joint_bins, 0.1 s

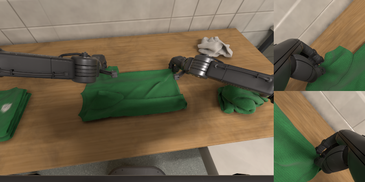R joints 69 53 -87 107 32 -46 57, 582 -178 855, 23 3 -97, 93 29 23, 0, tips 12 41 101, 21 48 106, 3 49 106, -10 42 102, -23 43 92. L joints 99 46 -114 125 31 -73 98, 523 143 918, 24 3 -97, -97 -4 -24, 0, tips 12 -39 102, 19 -49 106, 4 -48 105, -10 -41 102, -24 -43 92. Torso joints 675. Base. Head 0 55. Camera 126 0 1334, 57 0 -82, 0 -100 0

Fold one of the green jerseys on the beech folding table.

123 131 130 133 118 128 135 0 128 128 128 128 128 128 128 128 128 128 128 128 128 128 128 127 129 128 133 125 125 130 0 128 128 128 128 128 128 128 128 128 128 128 128 128 128 128 128 128 128 128 128 128
